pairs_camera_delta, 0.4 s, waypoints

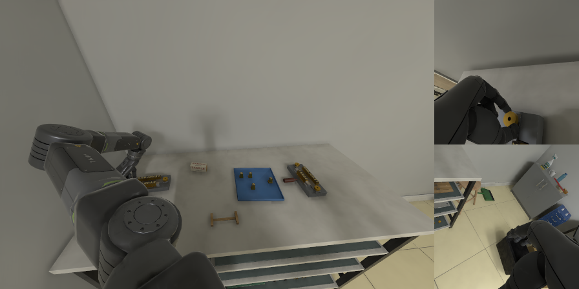R 486 338 -55, 3 84 55, 82 -33 46, 96, tips 15 -12 123, 21 106 124, 4 106 125, -13 107 122, -28 104 102. L -427 180 707, 2 84 54, 71 -39 59, 8, tips 16 -29 124, 15 -62 125, 7 -44 72, -9 -40 63, -21 -39 57. Base. Head 56 32. Camera 575, -2 -84 -54

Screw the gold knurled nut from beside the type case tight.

R: position x=+0 y=+0 z=+0 | L: position x=+0 y=-1 z=+0 rotation rx=+0.5 ry=+41.8 rz=+26.8 grip=-8 thumb thumb_x=+0 thumb_y=-17 thumb_z=-5 index index_x=+3 index_y=+17 index_z=-5 middle middle_x=+0 middle_y=+0 middle_z=-5 ring ring_x=-1 ring_y=+0 ring_z=-5 little little_x=+1 little_y=-1 little_z=-3 | base forward=+0 left=+0 turn_left=+0.0
